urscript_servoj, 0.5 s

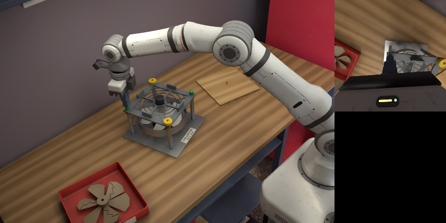R joints -29 45 61 0 73 -1, 654 325 164, 2 1 -100, 49 -87 0, 0. Torso joints 481. Camera -188 773 941, 60 -44 -66, -66 -75 -9
servoj([-0.4994, 0.7811, 1.0620, 0.0019, 1.2800, -0.0118])
rq_move(255)
set_torso([0.481])

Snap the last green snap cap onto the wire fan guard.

servoj([-0.4848, 0.6408, 1.1375, 0.0033, 1.3410, 0.0103])
rq_move(162)
